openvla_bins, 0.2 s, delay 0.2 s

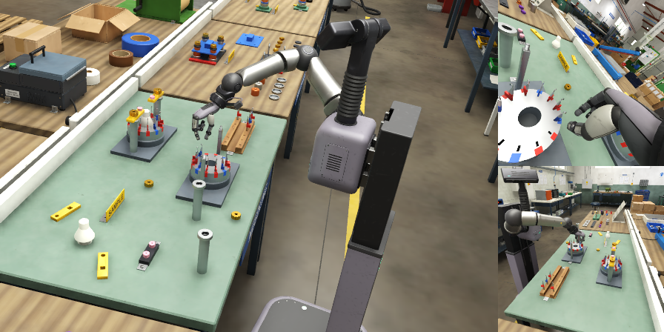R -155 -98 1817, -7 95 32, -94 5 -35, 6, tips 12 26 104, 13 53 106, 6 37 62, -9 34 55. Base. Camera 1000, 11 -85 -51

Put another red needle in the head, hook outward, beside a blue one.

131 112 160 122 167 152 18 128 128 128 128 128 128 128 128 128 128 128 128 128 128 128
